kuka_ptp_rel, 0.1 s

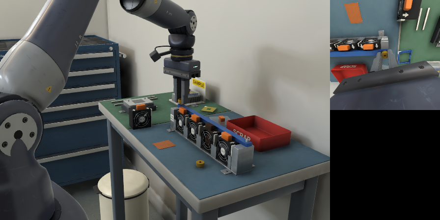R joints -12 50 58 0 72 -164, 619 115 91, 0 -1 -100, 7 100 -1, 18. Torso joints 478. Base. Camera -90 -528 382, 67 67 -32, 71 -71 0

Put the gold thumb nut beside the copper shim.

PTP_REL {A1 -0.04, A2 -0.60, A3 -0.56, A4 -0.04, A5 1.22, A6 0.33}
GRIP(10.5)
